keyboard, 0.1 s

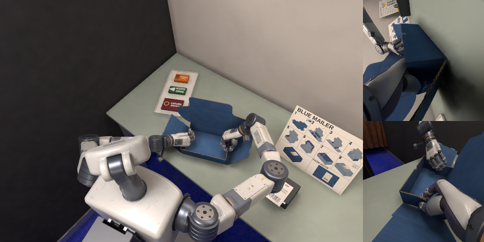R 81 1297 722, -12 94 -31, -94 -1 34, 0, tips 15 41 123, 21 52 125, 6 54 125, -12 47 121, -28 50 109. L -120 1305 827, 30 55 78, -94 1 35, 0, tips 15 -42 123, 21 -53 125, 4 -53 125, -12 -52 122, -27 -50 109. Base. Camera 1352, -10 81 58, 99 12 0

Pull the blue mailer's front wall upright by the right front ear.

L> s1
